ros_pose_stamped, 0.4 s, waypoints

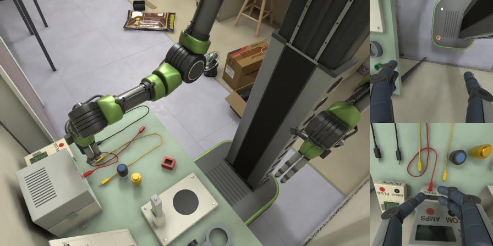R 622 -211 137, 10 5 -99, -25 97 2, 24, tips 0 -20 145, 12 20 146, -12 21 147. L 94 221 152, 20 0 -98, -98 0 -20, 126, tips 0 75 145, 12 -74 147, -12 -74 147. Base. Camera 624 283 873, -38 -46 -81, -81 59 4
right_pose: {position: {x: 0.6223, y: -0.2109, z: 0.1369}, orientation: {x: -0.123, y: 0.991, z: 0.017, w: 0.055}}
right_gripper: {position: 0.0236}
right_thumb: {thumb_x: 0.0000, thumb_y: -0.0202, thumb_z: 0.1451}
right_index: {index_x: 0.0115, index_y: 0.0203, index_z: 0.1462}
right_middle: {middle_x: -0.0115, middle_y: 0.0205, middle_z: 0.1468}
left_pose: {position: {x: 0.0939, y: 0.2207, z: 0.1518}, orientation: {x: -0.704, y: 0.703, z: -0.071, w: 0.068}}
left_gripper: {position: 0.1261}
left_thumb: {thumb_x: 0.0000, thumb_y: 0.0752, thumb_z: 0.1454}
left_index: {index_x: 0.0115, index_y: -0.0741, index_z: 0.1465}
left_middle: {middle_x: -0.0115, middle_y: -0.0741, middle_z: 0.1465}
base: {forward: 0.0000, left: 0.0000, turn_left: 0.000}

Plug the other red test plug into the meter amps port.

right_pose: {position: {x: 0.5705, y: -0.2272, z: 0.1208}, orientation: {x: 0.055, y: 0.983, z: 0.103, w: 0.142}}
right_gripper: {position: 0.0238}
right_thumb: {thumb_x: 0.0000, thumb_y: -0.0205, thumb_z: 0.1452}
right_index: {index_x: 0.0115, index_y: 0.0202, index_z: 0.1462}
right_middle: {middle_x: -0.0115, middle_y: 0.0204, middle_z: 0.1469}
left_pose: {position: {x: 0.0932, y: 0.2205, z: 0.1518}, orientation: {x: -0.704, y: 0.703, z: -0.072, w: 0.069}}
